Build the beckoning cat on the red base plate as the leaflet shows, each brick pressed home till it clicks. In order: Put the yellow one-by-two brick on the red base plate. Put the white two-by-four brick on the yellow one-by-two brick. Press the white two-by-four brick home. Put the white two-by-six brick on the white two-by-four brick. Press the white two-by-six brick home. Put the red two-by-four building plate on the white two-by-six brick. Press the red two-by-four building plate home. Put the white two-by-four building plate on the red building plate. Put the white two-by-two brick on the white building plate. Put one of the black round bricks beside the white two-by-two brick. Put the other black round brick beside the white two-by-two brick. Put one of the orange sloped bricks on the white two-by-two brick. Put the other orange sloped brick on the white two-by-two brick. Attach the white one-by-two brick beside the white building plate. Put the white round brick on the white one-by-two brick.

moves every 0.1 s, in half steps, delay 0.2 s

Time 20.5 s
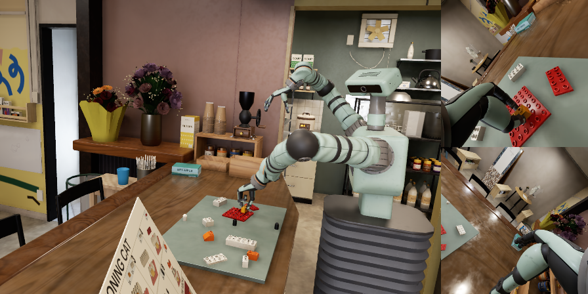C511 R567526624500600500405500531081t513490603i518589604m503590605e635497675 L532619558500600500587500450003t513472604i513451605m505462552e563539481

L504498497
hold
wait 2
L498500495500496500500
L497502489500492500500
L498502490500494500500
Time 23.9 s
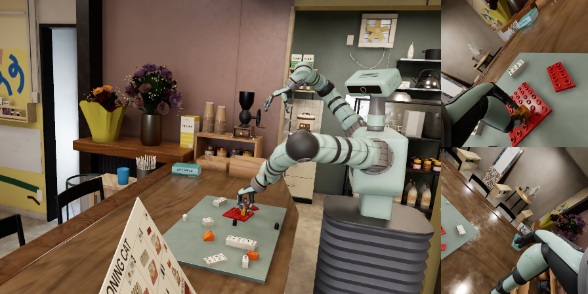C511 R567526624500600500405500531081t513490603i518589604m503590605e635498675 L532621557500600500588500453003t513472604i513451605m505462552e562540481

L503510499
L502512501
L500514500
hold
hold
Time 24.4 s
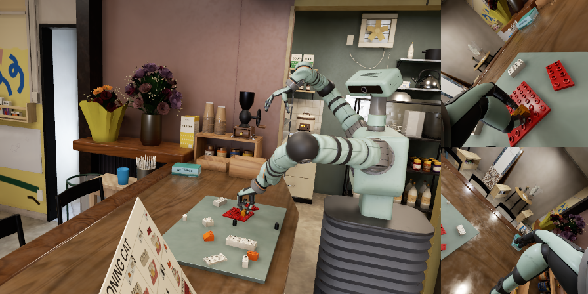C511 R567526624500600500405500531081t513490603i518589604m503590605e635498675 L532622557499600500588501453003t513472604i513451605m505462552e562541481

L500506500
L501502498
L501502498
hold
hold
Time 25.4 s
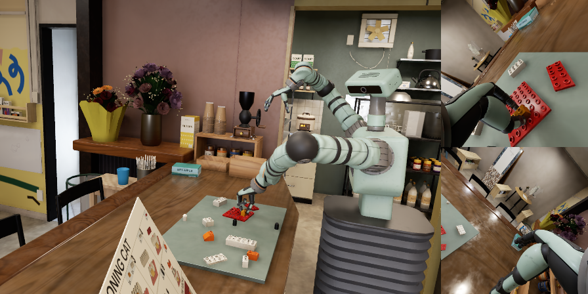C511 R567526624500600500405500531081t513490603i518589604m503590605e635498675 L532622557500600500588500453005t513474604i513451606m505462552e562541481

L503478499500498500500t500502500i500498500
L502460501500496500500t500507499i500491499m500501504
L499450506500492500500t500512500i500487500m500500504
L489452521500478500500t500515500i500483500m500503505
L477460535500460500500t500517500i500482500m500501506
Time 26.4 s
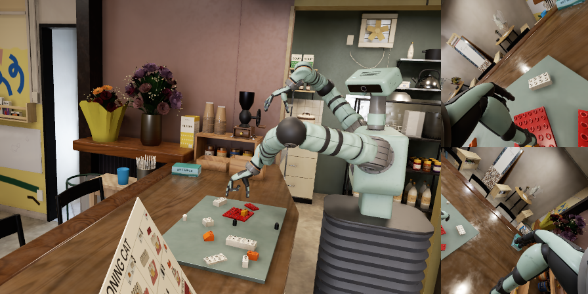C511 R567526624500600500405500531081t513490603i518589604m503590605e635497675 L523609568501600500600499502051t513504605i513417606m505464562e558533498

L461492556501426503500
L461494556501428503500
L465498554499434502500
L474508541499450502500
L484518526501466503500
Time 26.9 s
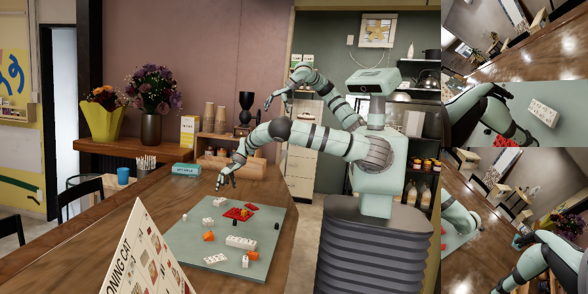C511 R567526625500600500405500531081t513490603i518589604m503590605e636497675 L513608582501600500579499561057t513508604i513413605m505463562e557535532

L493520510501482503500
L500520500
L502514496
L502508496
hold
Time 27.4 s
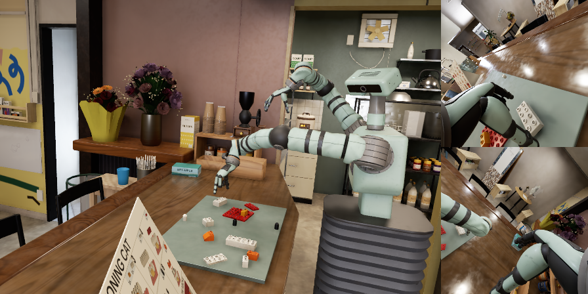C511 R567526625500600500405500531081t513490603i518589604m503590605e636497675 L509613589500600500559500581057t513508604i513413605m505463562e561545548

hold
L501498498
hold
hold
hold
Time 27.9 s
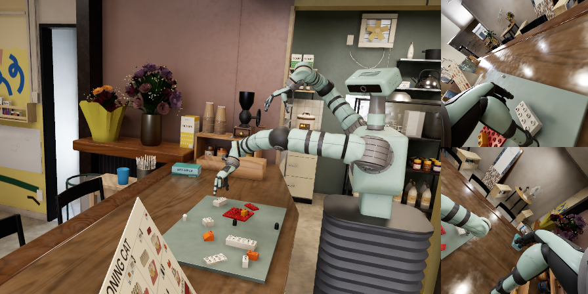C511 R567526625500600500405500531081t513490603i518589604m503590605e636497675 L508614589500600500559500580057t513508604i513413605m505463562e561546549

hold
hold
L503496495
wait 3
L502486492500498500500
L500476487500496500500
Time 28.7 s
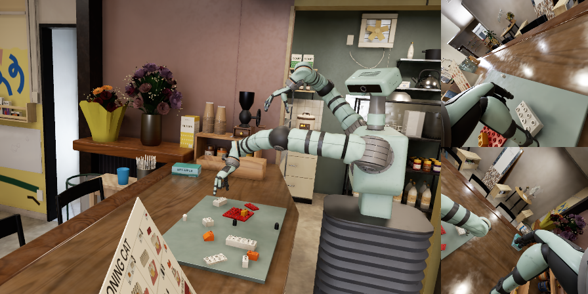C511 R567526625500600500405500531081t513490603i518589604m503590605e636497675 L509614589500600500559500580057t513508604i513413605m505463562e561545548

L499482484500496500500
L499494484500496500500
L501506489
L503512495
L504510497
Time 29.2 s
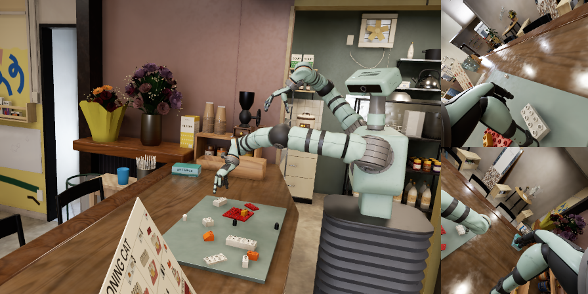C511 R567526625500600500405500531081t513490603i518589604m503590605e636497675 L508611586500600500557500582057t513508604i513413605m505463562e560543546

L502506496
hold
hold
L503496499
hold
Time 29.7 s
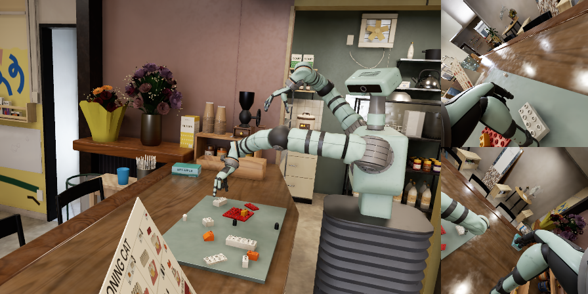C511 R567526625500600500405500531081t513490603i518589604m503590605e636497675 L508614586500600500557500582057t513508604i513413605m505463562e560545546

L503498499
L503506499
L503516499
L503522499
L503524499
L501522498
L502516496
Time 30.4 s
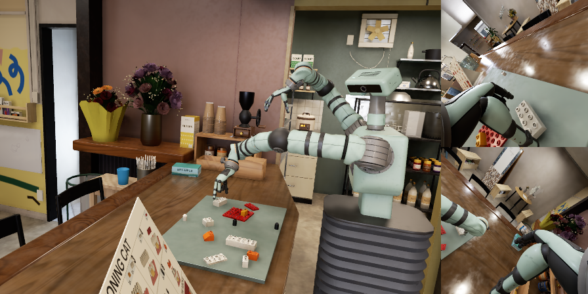C511 R567526625500600500405500531081t513490603i518589604m503590605e636497675 L508618586500600500557500582057t513508604i513413605m505463562e561548547

L504510497
L504504497
hold
L501498498
hold
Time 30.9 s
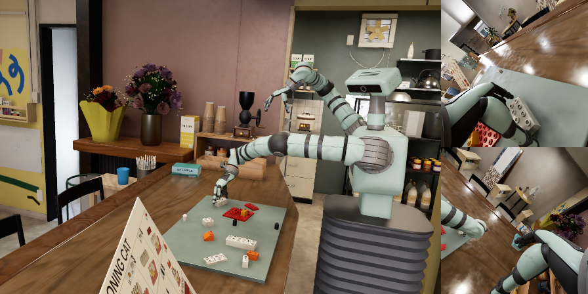C511 R567526625500600500405500531081t513490603i518589604m503590605e636497675 L508622586500600500557500582057t513508604i513413605m505463562e561551548

hold
Lt500495501i500503501
L502498496t500493501i500505501
hold
Lt500496500i500504500
Lt500497500i500503500
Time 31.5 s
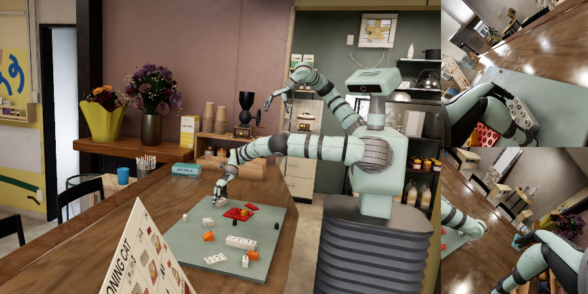C511 R567526625500600500405500531081t513490603i518589604m503590605e636497675 L508623586500600500557500582052t513504605i513416605m505463562e561551548

Li500504500
Lt500497500i500504500
hold
Lt500497500i500503500
L504496497t500501500i500499500
L504490497t500488500i500512500m500500499
L505480496t501474498i502526498m500500497
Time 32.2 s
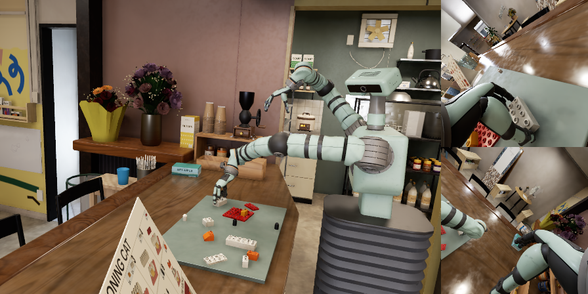C511 R567526625500600500405500531081t513490603i518589604m503590605e636497675 L508623586500600500557500582042t513498605i513424606m505463562e561551548

L512468486t502464494i503536493
L521458473500496500500m500500497
L540458446500494500500t502464493i502535492m500500497
L559468423501492498500e488416437
L568482414501490498500m500500497e512394465
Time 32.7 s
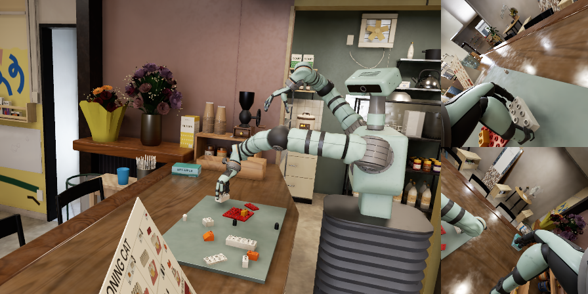C511 R567526625500600500405500531081t513490603i518589604m503590605e636497675 L511616582499600500555501583038t513495605i514426606m505463559e559545543

L565494415499490497500e528394494
L548504435499492497500e527428512
L529514461498494499500m500500498e516472517
L515518481e507496517
L504516493e500510513
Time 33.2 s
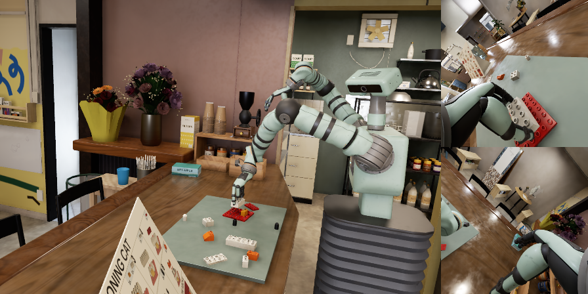C511 R567526625500600500405500531081t513490603i518589604m503590605e636497675 L526614563499600501550500587038t513496605i511426605m505463555e562520535

L501512498m500499498e499510511
L502508496
L504500497
hold
L503498499
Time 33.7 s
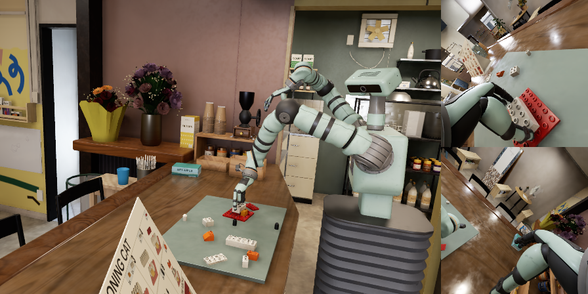C511 R567526625500600500405500531081t513490603i518589604m503590605e636497675 L527618561500600500549500587039t513496605i511426605m506462552e563520538

hold
hold
Lt501465493i505535493
hold
L503488499
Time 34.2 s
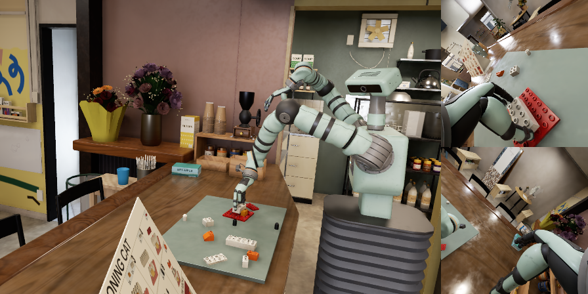C511 R567526625500600500405500531081t513490603i518589604m503590605e636497675 L527619561500600500549500587039t513496605i511426605m506462552e563520538

L501480498
L495480493
L489486490500502500500
L493500492
L497512496
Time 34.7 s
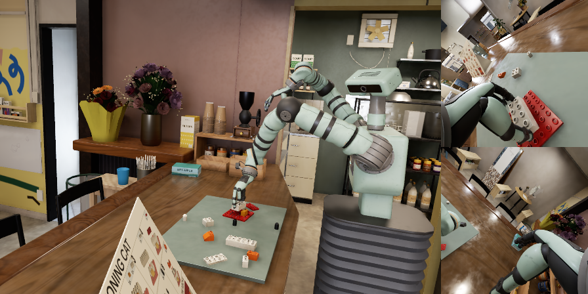C511 R567526625500600500405500531081t513490603i518589604m503590605e636497675 L526616561500600500549500587039t511495605i514426606m506462552e563518537

L501512498
L503508499
L503504499t504465493
hold
L501498498
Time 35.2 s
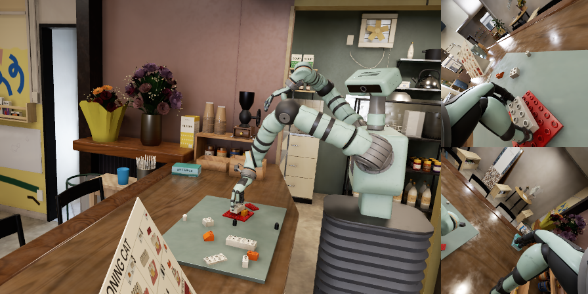C511 R567526625500600500405500531081t513490603i518589604m503590605e636497675 L525618560500600500550500587039t511495605i515426606m506462552e562520537

hold
Lt505465493
hold
hold
hold
L506498497500492500500
